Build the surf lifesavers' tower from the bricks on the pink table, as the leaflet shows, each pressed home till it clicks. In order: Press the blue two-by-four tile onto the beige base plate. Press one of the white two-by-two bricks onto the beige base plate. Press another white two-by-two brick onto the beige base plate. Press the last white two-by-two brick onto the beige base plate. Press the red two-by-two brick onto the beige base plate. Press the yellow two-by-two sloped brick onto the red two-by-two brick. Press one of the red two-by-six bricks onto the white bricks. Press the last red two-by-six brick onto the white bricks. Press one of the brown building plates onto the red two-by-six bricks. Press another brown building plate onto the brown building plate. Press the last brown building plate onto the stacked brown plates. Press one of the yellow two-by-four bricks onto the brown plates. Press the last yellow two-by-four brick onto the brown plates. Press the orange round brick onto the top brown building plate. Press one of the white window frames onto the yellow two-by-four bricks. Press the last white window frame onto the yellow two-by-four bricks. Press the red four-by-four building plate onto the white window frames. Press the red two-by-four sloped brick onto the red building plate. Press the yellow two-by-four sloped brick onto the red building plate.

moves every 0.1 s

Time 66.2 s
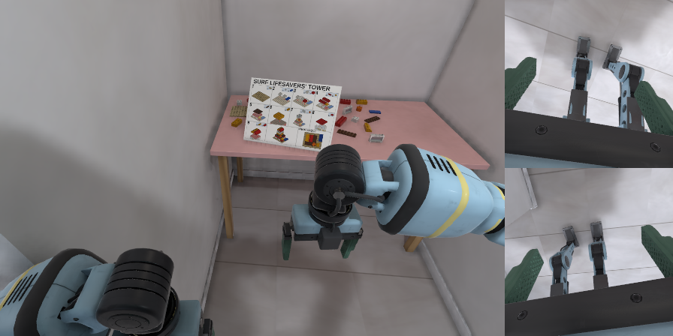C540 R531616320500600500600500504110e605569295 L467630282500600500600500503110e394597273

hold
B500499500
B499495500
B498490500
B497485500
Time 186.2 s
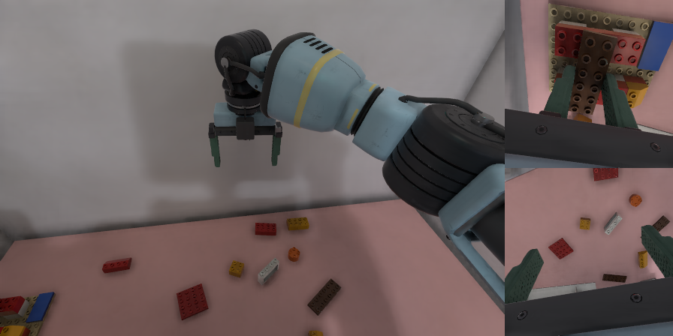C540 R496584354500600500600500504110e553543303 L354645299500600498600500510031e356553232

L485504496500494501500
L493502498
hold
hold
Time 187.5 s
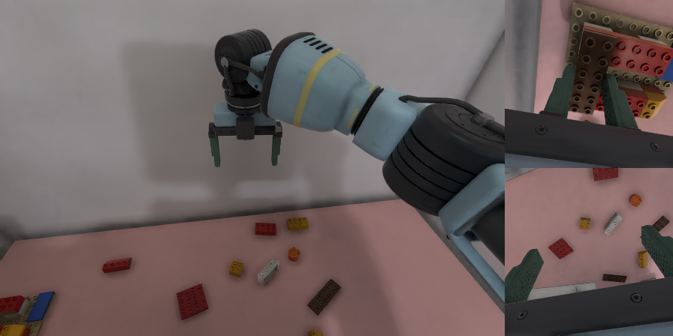C540 R496584354500600500600500504110e552543303 L349648298501600499599500516031e356554232

L499501498
L497503500
L497510500
L498517500
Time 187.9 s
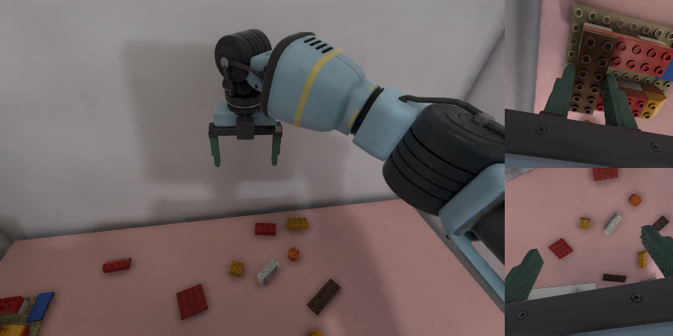C540 R496583354500600500600500504110e552543303 L349649298501600499599499516031e355554233

L498517500
hold
L498507499
L498503499
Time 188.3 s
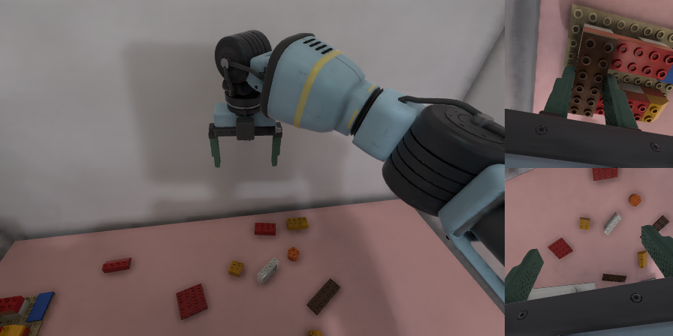C540 R496584354500600500600500504110e552543303 L349650298501600500599499516031e355554233

L498502499
hold
hold
hold
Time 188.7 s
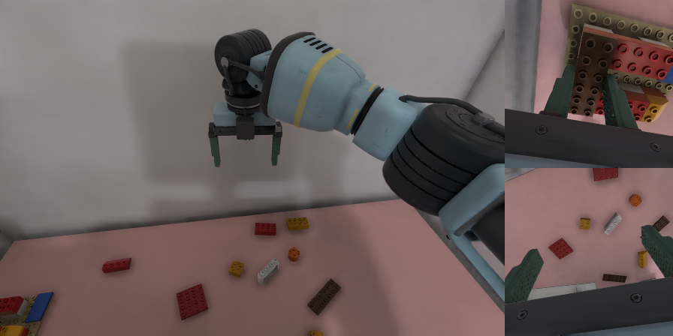C540 R496583354500600500600500504110e552543303 L349650298501600500599499516031e355554232

L499501499499500500540
L499500499499500500540
L500496501500500500540
L501492501500500500540
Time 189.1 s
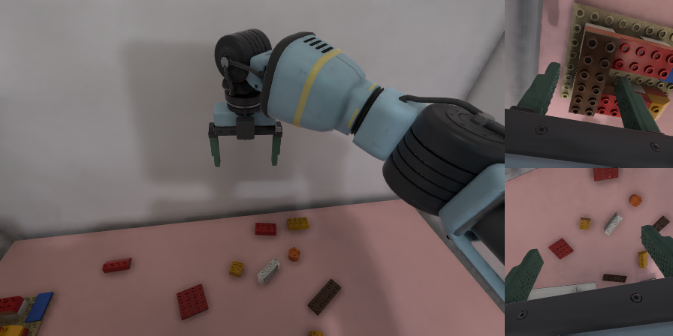C540 R496583354500600500600500504110e553542303 L349649297501600499599500516069e356554232

L503486502500501500540
L507480505500501500526
L517478512500501500500
L530480521500502500500
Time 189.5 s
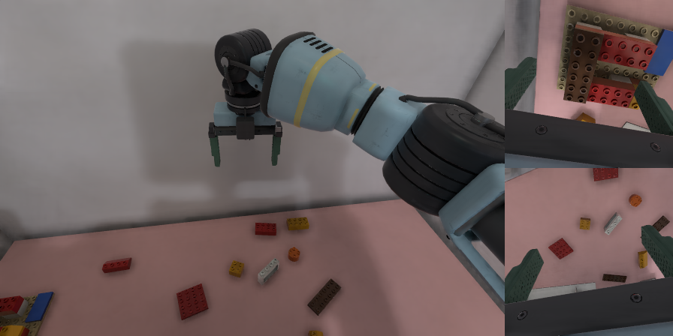C540 R496583354500600500600500504110e553542303 L352642300501600499599499515109e355553231

L544484528500503500500e505495526
L554487533500504500500
L558489533500505500500
L559492530500505500500
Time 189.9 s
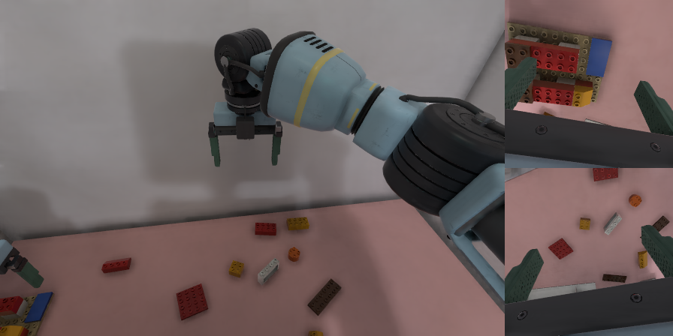C540 R496583354500600500600500504110e552542303 L373635313500600499600500509109e358550243

L558492526500504500500e515496537
L558491522500504499500e517494536
L557491519500504499500
L557491515500505500500
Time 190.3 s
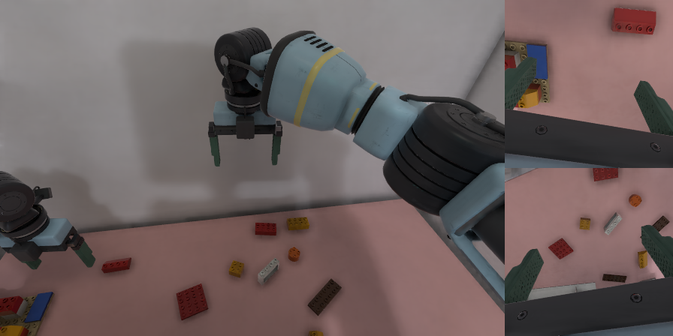C540 R496583354500600500600500504110e553542303 L398631323500600499600500503109e366549259

L555492510500505500500
L554491507500505500500e521495529
L554491503500504499500e521494526
L554491500500504499500e521495524
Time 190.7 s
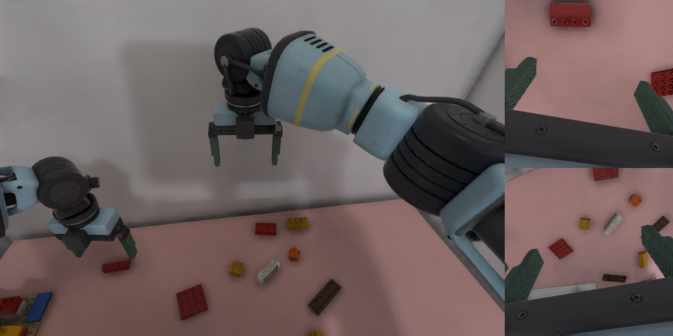C540 R496583354500600500600500504110e553542303 L422628326500600499600500496109e374547271

L553490496500505500500e522495523
L552492491500505500500e523496522
L551490489500504500500e522495519
L551491485500504500500e523496519
